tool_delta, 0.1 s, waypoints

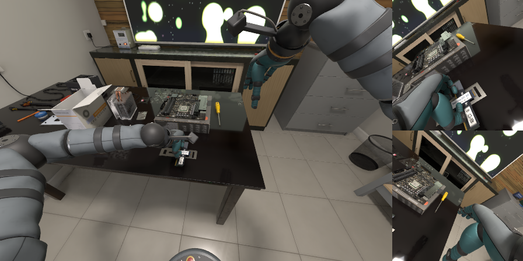R 165 189 363, 0 100 0, 13 0 99, 96, tips 15 -12 123, 21 106 124, 4 106 125, -13 107 122, -28 104 102. L -63 435 342, 11 99 -1, -15 0 -99, 13, tips 18 -27 107, 18 -66 108, 6 -44 74, -10 -41 66, -22 -39 60. Camera 458, 0 68 73, 100 0 0

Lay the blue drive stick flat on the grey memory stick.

R500500500500500500500 L480510456500500501501t500500500i500501500m500500500r500500500l500500499
